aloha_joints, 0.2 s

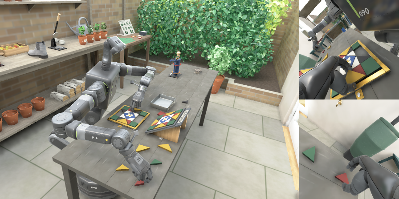R joints 108 103 -96 93 80 -57 15, 404 -640 43, 0 1 -100, 93 -37 0, 44, tips 15 17 124, 24 77 125, 7 76 125, -10 40 66, -21 39 59. L joints 87 34 -81 130 94 -56 -16, 272 -30 33, -4 -11 -99, 32 94 -12, 37, tips 15 -19 125, 24 -71 125, 7 -71 125, -10 -43 56, -22 -42 51. Torso joints 183. Base. Camera 452 -1288 823, -5 87 -48, 99 10 7
[1.510, 0.587, -1.415, 2.273, 1.644, -0.970, -0.283, 0.38, 0.015, -0.019, 0.125, 0.024, -0.071, 0.125, 0.007, -0.071, 0.125, -0.010, -0.043, 0.056, -0.022, -0.042, 0.051, 1.888, 1.790, -1.671, 1.631, 1.388, -0.992, 0.264, 0.46, 0.015, 0.017, 0.124, 0.024, 0.077, 0.125, 0.007, 0.076, 0.125, -0.010, 0.040, 0.066, -0.021, 0.039, 0.059, 0.183, 0.000, 0.000, 0.000]

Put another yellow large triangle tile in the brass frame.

[1.509, 0.588, -1.415, 2.273, 1.644, -0.970, -0.283, 0.23, 0.015, -0.034, 0.122, 0.023, -0.064, 0.124, 0.006, -0.063, 0.122, -0.010, -0.042, 0.057, -0.021, -0.042, 0.051, 1.880, 1.789, -1.676, 1.630, 1.369, -0.985, 0.294, 0.46, 0.015, 0.017, 0.124, 0.024, 0.077, 0.125, 0.007, 0.076, 0.125, -0.010, 0.040, 0.066, -0.021, 0.039, 0.059, 0.183, 0.000, 0.000, 0.000]
